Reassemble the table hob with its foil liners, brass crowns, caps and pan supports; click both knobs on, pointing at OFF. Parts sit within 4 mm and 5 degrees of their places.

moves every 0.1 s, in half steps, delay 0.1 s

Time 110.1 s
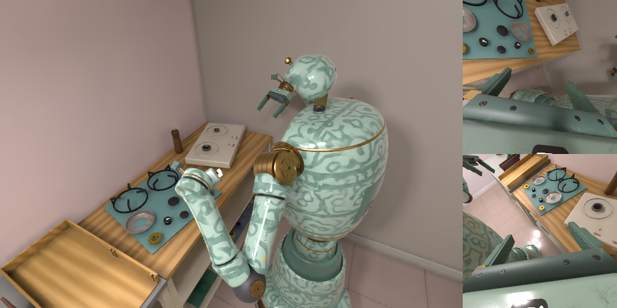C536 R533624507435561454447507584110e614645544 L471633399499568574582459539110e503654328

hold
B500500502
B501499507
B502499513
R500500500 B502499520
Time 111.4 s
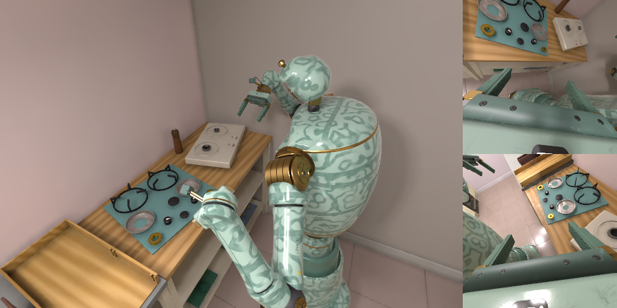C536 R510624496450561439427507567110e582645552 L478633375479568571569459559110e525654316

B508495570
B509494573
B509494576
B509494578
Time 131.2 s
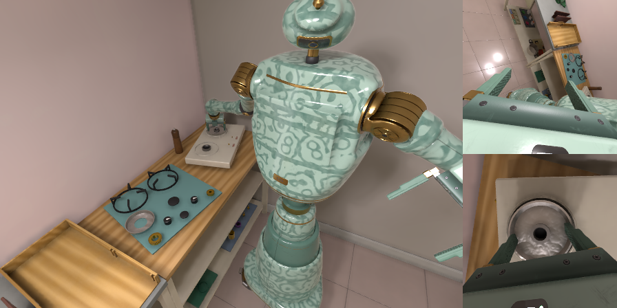C536 R463692596500593536600500502095e513621527 L580594323427568498460459582110e660606357

hold
hold
hold
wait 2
R501488494
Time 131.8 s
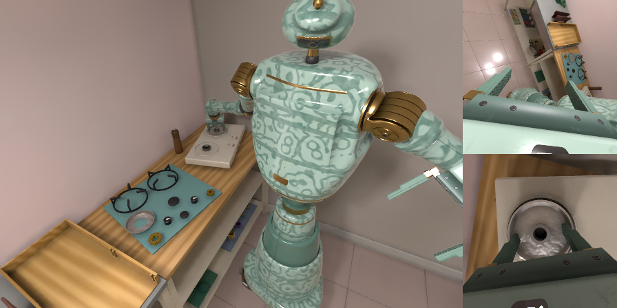C536 R463692596500593536600500502085e513621527 L580594323427568498460459582110e660606357

R501474489
R498456476500498500500e528504493
R491444458500494500500e534508488
R479458434500484500500e534514482
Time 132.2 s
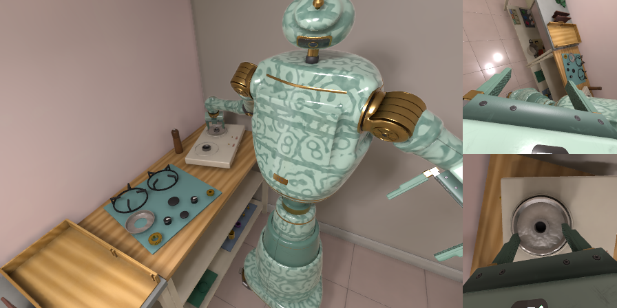C536 R462685592499593536600500503085e517622527 L580594323427568498460459582110e660606357

R468480415499476498500e529518476
R462494404499470498500e522520474
R460500401498470501500e515520474
R458502399498470501500e511518475
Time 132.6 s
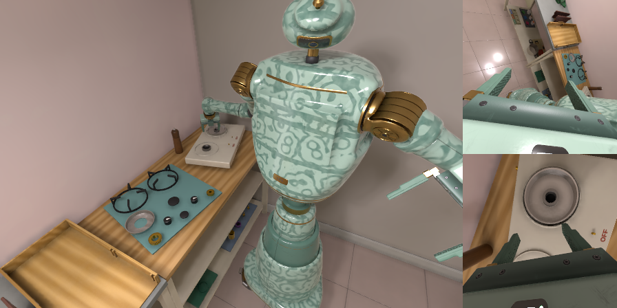C536 R457680576494593536598499518085e524625522 L580594323427568498460459582110e660606357

R458500399499468498500e503516479
R458500399499468498500e500516482
R458502399497470500500e496516483
R458500399497470500500e490516482
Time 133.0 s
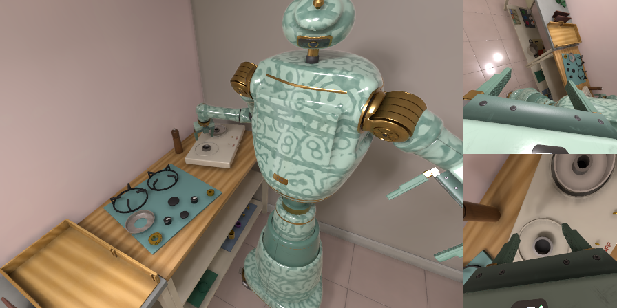C536 R447681551485593533590499543085e525629517 L580594323427568498460459582110e660606358

R458500399500468500500e486516483
R458500399500468500500e482516484
R458500402497470500500e477514485
R458500402497470500500e472514485
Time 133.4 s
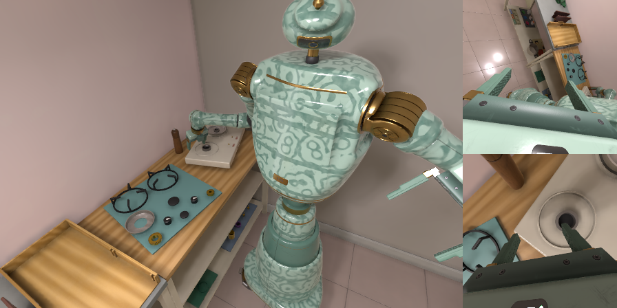C536 R438681529478593529578499563085e523633513 L580594323427568498460459582110e660606357

R460500401500470500500e469516484
R461500403500470500500e465516482
R459498404498470501500e461514481
R458498402497470500500e457512479
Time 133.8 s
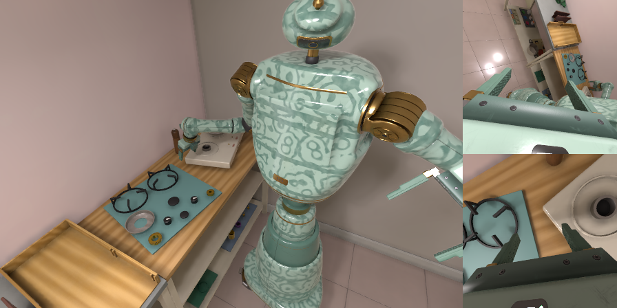C536 R429681507472593523561499579085e516636509 L580594323427568498460459582110e660606357

R460498401499470498500e452512477
R461498403500470500500e451510476
R461500403500468500500e450510474
R460500401498468501500e447508471
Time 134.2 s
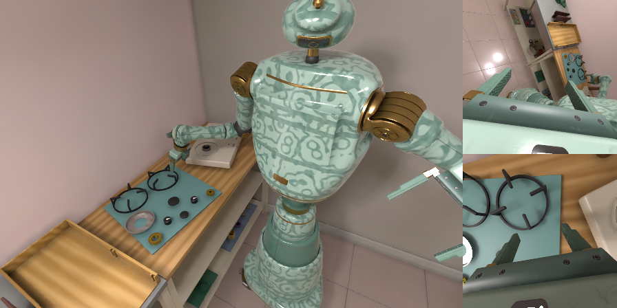C536 R420680486468594516542499591085e505639504 L580594323427568498460459582110e660606357

R460498401497470500500e446506467
R461498403499470498500e444502463
R459498404500470500500e443500462
R460498401498470501500e444498458
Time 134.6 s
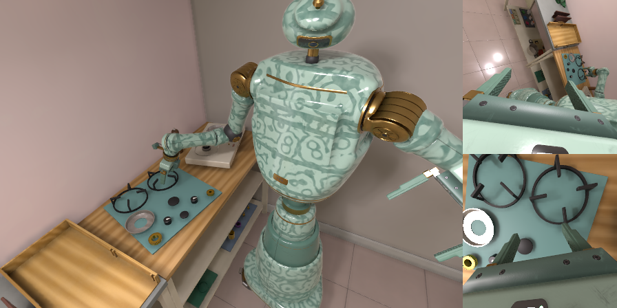C536 R411681464466594508519499598085e493640496 L580594323427568498460459582110e660606357

R460498401498470501500e445496455
R461498403497470500500e445492452
R461500403497470500500e445488449
R461504403498472501500e447486445
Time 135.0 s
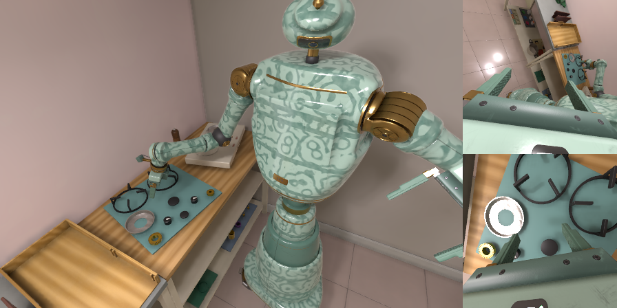C536 R402681442465594500496499600085e480639486 L580594323427568498460459582110e660606357

R462514404500474500500e450484440
R465536414497482500500e460484439
R471554431497490500500
R477560454
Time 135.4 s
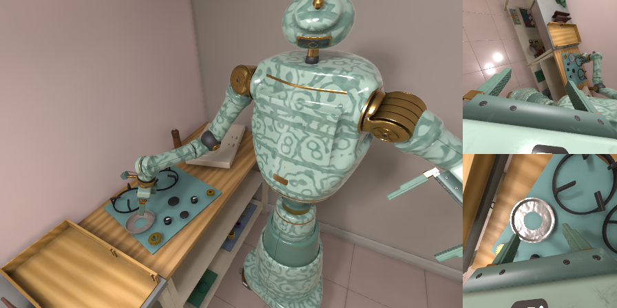C536 R394686423466594494480499598085e469636473 L579594322427568498460459582110e660606357

R482556476498500501500
R490542490
R493526498
R497512500
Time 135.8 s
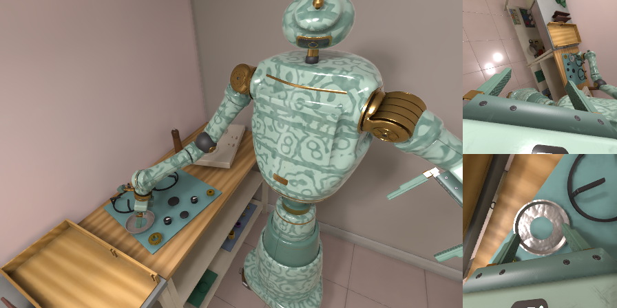C536 R390697418466594494479499598085e465633465 L579594322427568498460459582110e660606357

hold
hold
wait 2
R497512503
R494522502
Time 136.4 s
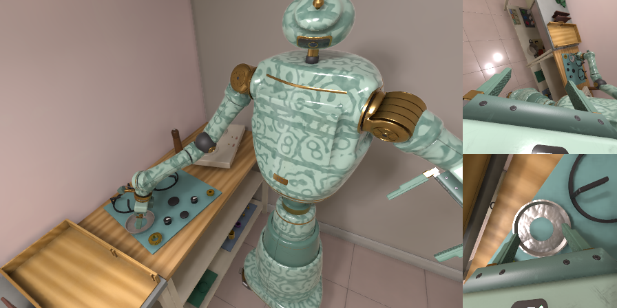C536 R390698418466594494480499598085e465633465 L580594323427568498460459582110e660606357

R493522501
R494518499500500500512
R498510501
hold
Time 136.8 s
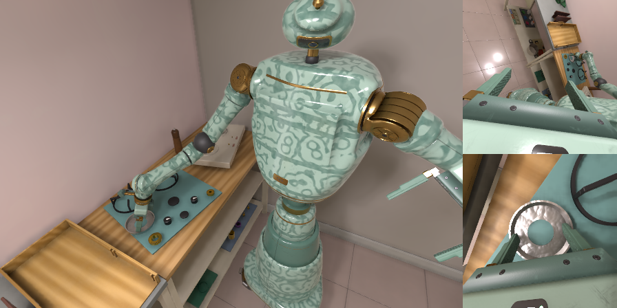C536 R388702418466594494480499598095e463631463 L579594322427568498460459582110e660606357

hold
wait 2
R500490500
R500472500
R498444501
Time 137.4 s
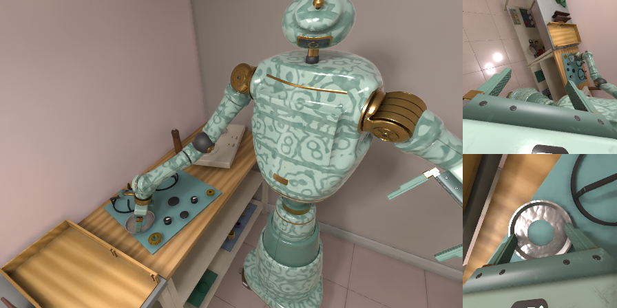C536 R389702418466594494480499598095e463631463 L580594322427568498460459582110e660606357

R501424504
R506424511
R508434516e510508518
R507454518
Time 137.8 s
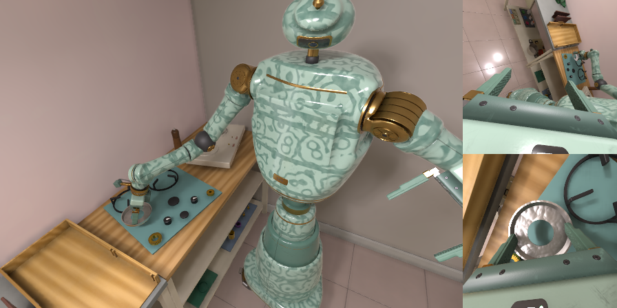C536 R389688419466594494480499598095e464632467 L580594323427568498460459582110e660606357

R505472512
R502488506
R501496502
hold
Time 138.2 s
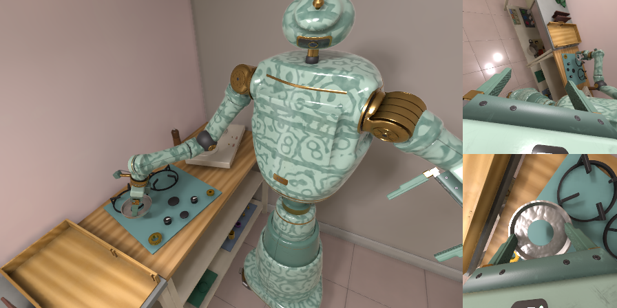C536 R390681422466594494480499598095e465633470 L580594323427568498460459582110e660606357

hold
R506498513500504500500
R514500530500508500500
R523500546500512500500
R530500561500518500500
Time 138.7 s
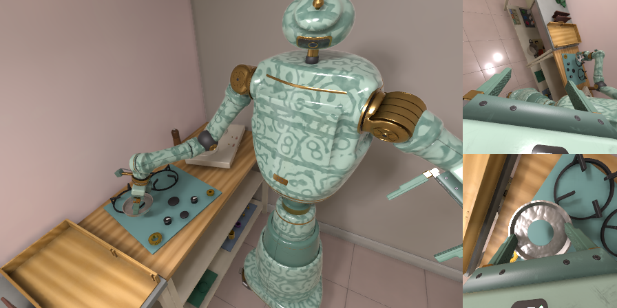C536 R391680423466594494482499598095e467634472 L579594322427568498460459582110e660606357

R538500577500522500500
R544500591500526500500e555520551
R546500597502528499500
R549502597502530499500
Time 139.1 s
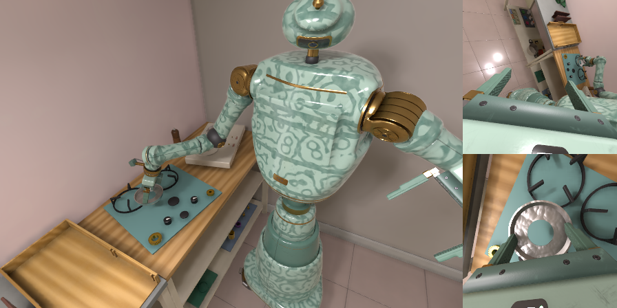C536 R399680441465594500499500600095e477638483 L579594323427568498460459582110e660606357

R549502597500530500500
R548502598500530500500e563508544
R548500598502528499500e562504537
R548500598502528499500e560500538
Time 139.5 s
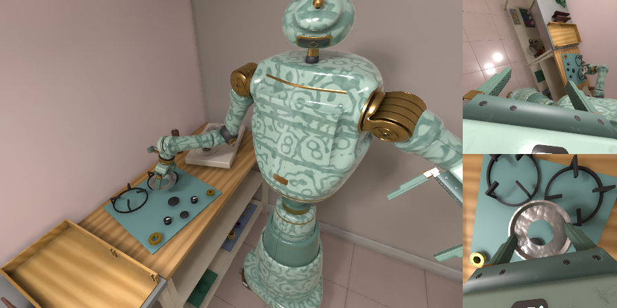C536 R410680462466594507521500598095e490640494 L580594323427568498460459582110e660606357

R548502598502530499500e559496537
R548502598502530499500e559494534
R548500595502530499500e560490531
R548500595500528500500e557488528
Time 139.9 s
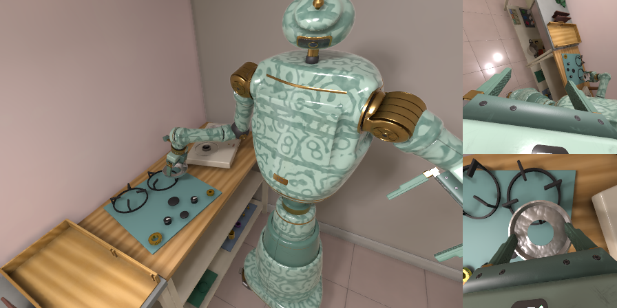C536 R420680483468594515542500591095e504640503 L580594323427568498460459582110e660606357

R548502598500528500500e557486525
R548502598502530499500e553484523
R546500597502530499500e548484520
R548500595502528499500e547484519
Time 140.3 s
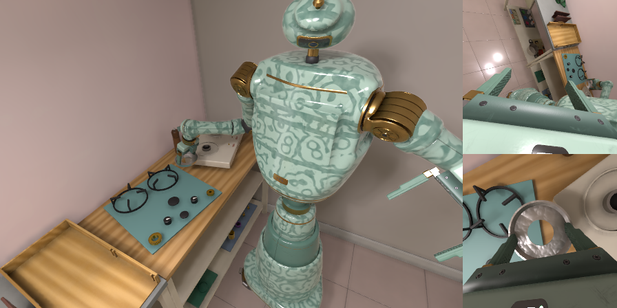C536 R431680505472594521561500580095e516636509 L580594323427568498460459582110e660606357

R548500595502528499500e544482518
R546500597500528500500e540480517
R545502592500526500500e534482513
R542504585503524500500
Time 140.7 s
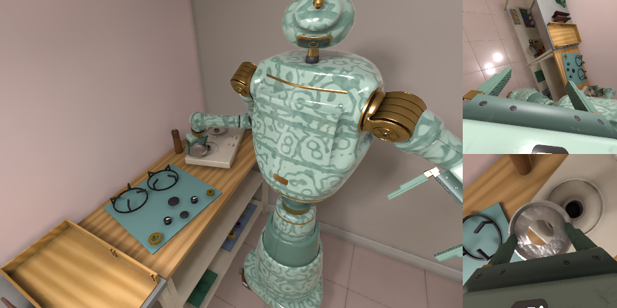C536 R441680526478594526576500565095e526632513 L580594323427568498460459582110e660606357

R535510570503518500500
R527516555500512500500
R517516536
R509512521
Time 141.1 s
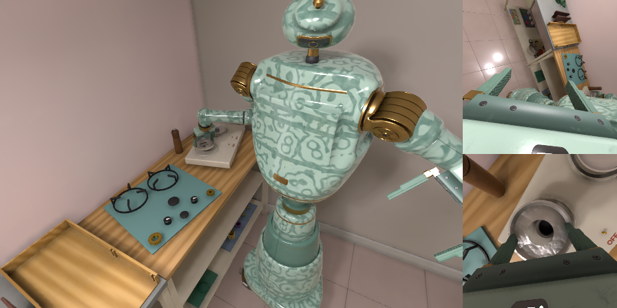C536 R449683542482594529585500553095e531629515 L580594323427568498460459582110e660606358

R505506509
hold
hold
hold
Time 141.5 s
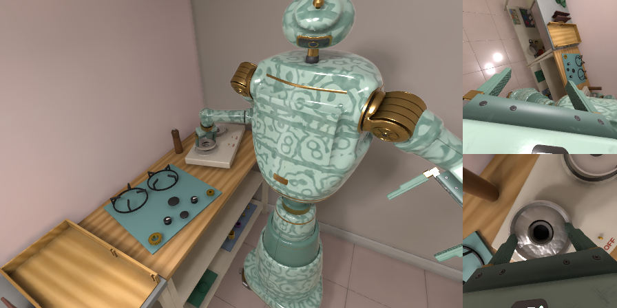C536 R450684545482594530585500553095e532628516 L580594323427568498460459582110e660606358

hold
R499506496
R499514493
R502518496
R502516499
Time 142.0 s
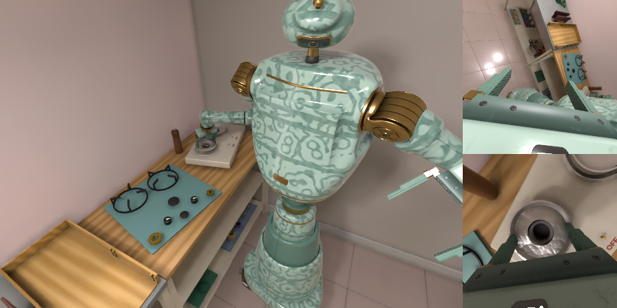C536 R450686544482594530585500553095e531628515 L580594323427568498460459582110e660606358

R500514500
R500510500e498508491
hold
hold
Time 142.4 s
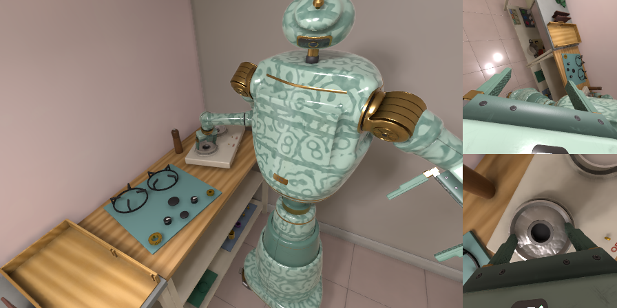C536 R450689544482594530585500553095e531630514 L580594323427568498460459582110e660606357

R500500500
hold
hold
R500504500
R500510500
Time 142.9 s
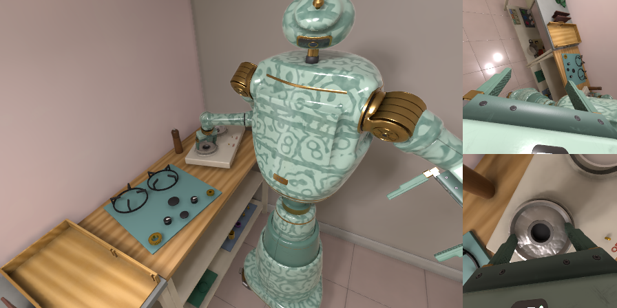C536 R450689544482594530585500553095e531630514 L580594323427568498460459582110e660606357

R500512500
R500508500
R500504500
hold
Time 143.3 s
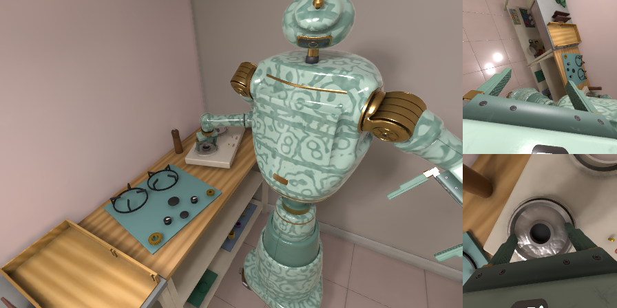C536 R450692544482594530585500553095e531630514 L580594323427568498460459582110e660606357

hold
R500500500500500500490
R500500500500500500490
R500500500500500500490
hold
